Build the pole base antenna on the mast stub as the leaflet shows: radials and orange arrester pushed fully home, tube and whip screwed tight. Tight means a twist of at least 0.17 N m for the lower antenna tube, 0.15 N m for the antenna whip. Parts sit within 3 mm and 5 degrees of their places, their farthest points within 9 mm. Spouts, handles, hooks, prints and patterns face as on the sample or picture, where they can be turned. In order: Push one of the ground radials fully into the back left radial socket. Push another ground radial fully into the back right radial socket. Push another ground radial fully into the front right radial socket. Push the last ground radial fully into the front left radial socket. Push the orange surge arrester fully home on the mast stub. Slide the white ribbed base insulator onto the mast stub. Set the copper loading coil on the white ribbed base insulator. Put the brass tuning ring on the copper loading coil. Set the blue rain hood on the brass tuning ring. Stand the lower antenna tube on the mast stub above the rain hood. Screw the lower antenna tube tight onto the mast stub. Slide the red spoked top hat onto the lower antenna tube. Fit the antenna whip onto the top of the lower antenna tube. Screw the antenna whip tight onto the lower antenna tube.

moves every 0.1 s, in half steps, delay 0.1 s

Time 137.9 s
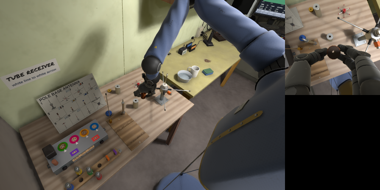C548 R516693424488592536595500531025t500476676i515523678m485524678e566553471

R553466562498484500500
R559460571498480498500e647484563
R559460572500480498500e656484557
R555460568500480500500e660492547
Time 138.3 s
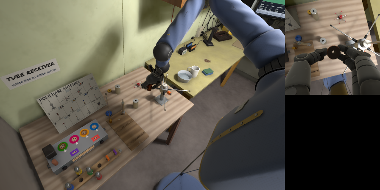C548 R526686437484593534591500542025t500476676i515523678m485524678e591549483

R553462566500482500500
R555462566500482498500
R557464568502482498500
R555464568502482500500e666524513
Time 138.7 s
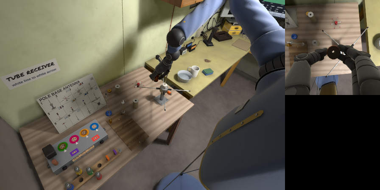C548 R538678453480593530583500555025t500476676i515523678m485524678e625549491

R555464566500482500500e668530503
R550464558502482500500e652538497
R540472546502486500500e622550495
R526480530502492500500e580546495
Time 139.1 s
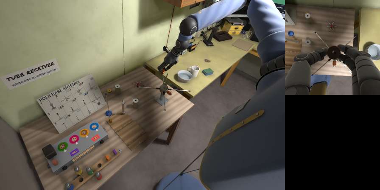C548 R551670469475593527574500568025t500476676i515523678m485524678e659554492

R510490512e542530498
R500496500e518516500
Re510506500
hold
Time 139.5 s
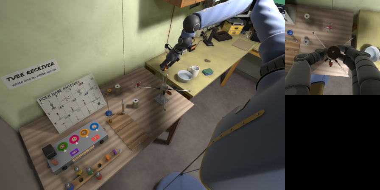C548 R553669472474593527572500569025t500476676i515523678m485524678e669560492

hold
R502496496
hold
R500496498
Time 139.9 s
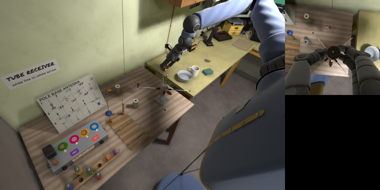C548 R554669472474593527572500569025t500476676i515523678m485524678e669560492

hold
hold
hold
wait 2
R510496484
